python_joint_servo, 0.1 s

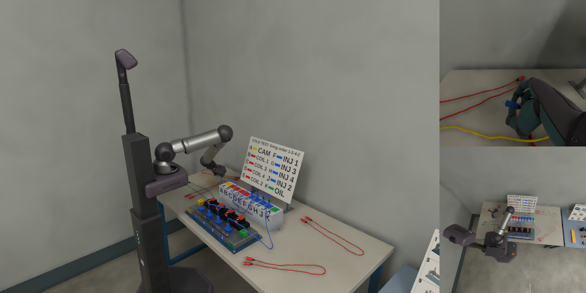R joints 21 79 46 110 25 -53 -16, 554 179 50, 22 45 -87, 90 -43 0, 2, tips 17 34 106, 19 57 108, 7 45 63, -10 43 56, -22 42 51. Torso joints 806. Base. Camera -535 -1305 903, 56 76 -32, 79 -61 -4
arm.servo_j([0.371, 1.376, 0.805, 1.913, 0.428, -0.930, -0.282])
arm.gripper.move(0.002)
arm.move_thumb(0.017, 0.034, 0.106)
arm.move_index(0.019, 0.057, 0.108)
arm.move_middle(0.007, 0.045, 0.063)
arm.move_ring(-0.010, 0.043, 0.056)
arm.move_little(-0.022, 0.042, 0.051)
torso.move(0.806)
base.move(0.000, 0.000, 0.000)

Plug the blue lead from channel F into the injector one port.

arm.servo_j([0.381, 1.328, 0.805, 1.945, 0.434, -0.913, -0.307])
arm.gripper.move(0.000)
arm.move_thumb(0.019, 0.042, 0.102)
arm.move_index(0.021, 0.048, 0.103)
arm.move_ring(-0.010, 0.043, 0.055)
arm.move_little(-0.022, 0.041, 0.052)
